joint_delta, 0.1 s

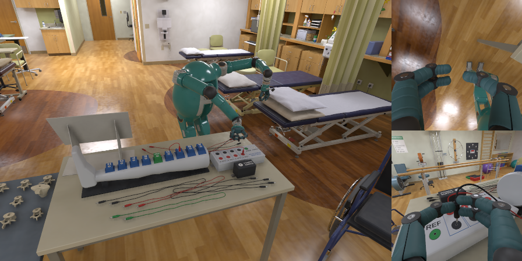R joints 99 21 -124 70 37 -97 -129, 652 -226 138, 69 -72 -9, -72 -69 -3, 2, tips 0 -10 129, 12 8 129, -12 9 130. L joints 84 85 -70 107 -82 85 -49, 444 343 196, 0 0 -100, 1 -100 0, 18, tips 0 18 129, 12 -17 131, -12 -17 131. Torso joints 471. Base. Camera 1408 -1298 912, -65 59 -49, 66 75 2

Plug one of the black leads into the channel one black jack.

R451451462387467517477498t500516488i500487492m500486492 L500500500500500500500501t500500500i500500500m500500500
